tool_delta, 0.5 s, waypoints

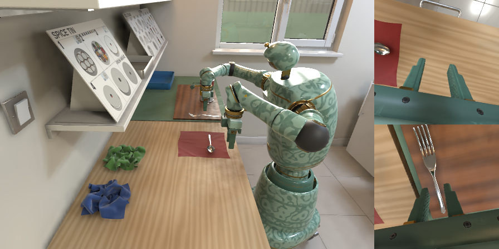R 123 608 1363, 0 100 0, 1 0 100, 26. L 184 512 812, 0 100 0, -1 0 -100, 40. Base. Camera 676, 1 47 88, 100 -2 0

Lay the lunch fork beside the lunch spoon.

R500499546500500500497 L500500500 B500500500
